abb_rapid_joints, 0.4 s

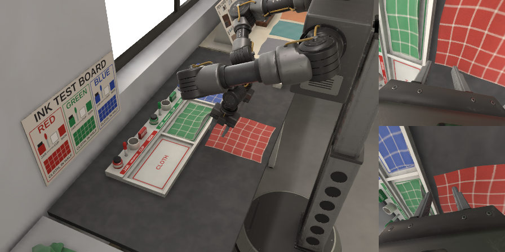R joints 70 7 -119 111 -73 -45 109, 381 -97 78, 28 -1 -96, -96 5 -28, 50. L joints 69 10 -116 110 -71 -45 99, 390 93 79, 28 -2 -96, -96 4 -28, 50. Torso joints 876. Base. Camera 67 1193 1075, 29 -70 -65, -92 -38 0
T_ROB_R: MoveAbsJ [70.2,7.5,-118.7,110.9,-73.3,-44.8,108.9], vmax, fine, tool0;
T_ROB_R: g_MoveTo 49.9;
T_ROB_L: MoveAbsJ [69.3,9.9,-116.0,110.3,-71.3,-45.3,98.5], vmax, fine, tool0;
T_ROB_L: g_MoveTo 49.6;
Set_torso [876.1];
Set_base [0.0,0.0,0.0];

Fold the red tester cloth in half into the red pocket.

T_ROB_R: MoveAbsJ [67.5,9.3,-118.2,111.1,-68.1,-33.2,104.1], vmax, fine, tool0;
T_ROB_L: MoveAbsJ [67.0,10.0,-116.1,109.5,-68.8,-32.5,95.9], vmax, fine, tool0;
Set_torso [875.2];
